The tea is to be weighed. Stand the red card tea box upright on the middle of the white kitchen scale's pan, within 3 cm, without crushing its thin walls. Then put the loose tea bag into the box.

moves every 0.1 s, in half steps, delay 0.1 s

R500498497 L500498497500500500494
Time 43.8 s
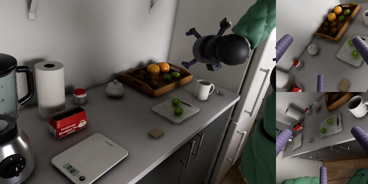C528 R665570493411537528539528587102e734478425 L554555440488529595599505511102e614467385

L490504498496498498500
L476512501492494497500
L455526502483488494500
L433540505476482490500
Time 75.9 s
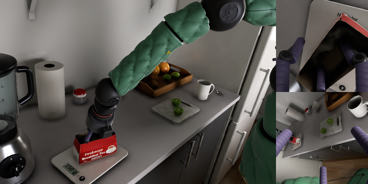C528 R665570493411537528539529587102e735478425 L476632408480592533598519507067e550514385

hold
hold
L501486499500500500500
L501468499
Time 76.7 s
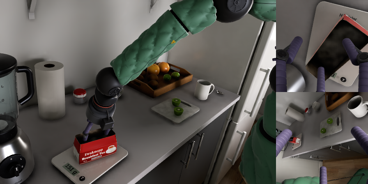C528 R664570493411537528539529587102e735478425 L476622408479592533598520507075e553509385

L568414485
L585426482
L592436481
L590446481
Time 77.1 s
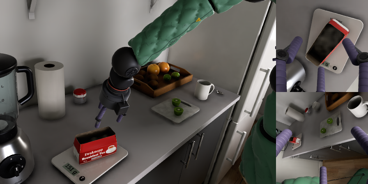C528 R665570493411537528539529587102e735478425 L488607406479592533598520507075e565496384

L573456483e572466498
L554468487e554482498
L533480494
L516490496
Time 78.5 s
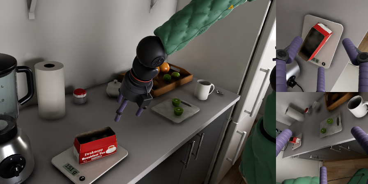C528 R665570493411537528539529587102e735478425 L501599404480592533598519507075e581489384

done
